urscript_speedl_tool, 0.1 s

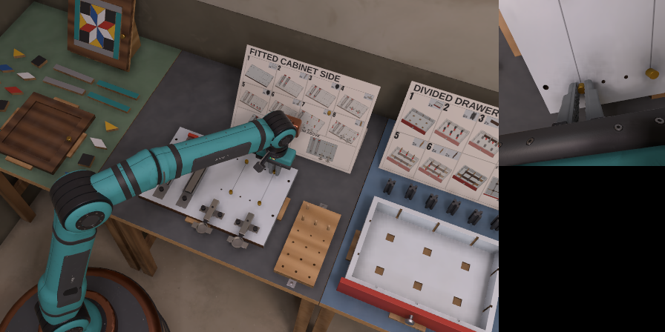R 69 1394 828, 0 100 0, -92 0 40, 10. Camera 1425, -1 85 52, 100 1 0

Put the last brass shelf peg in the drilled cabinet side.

speedl(in_tool([0.001, -0.004, -0.004, 0.00, 0.00, 0.00]), a=5)
rq_move(197)
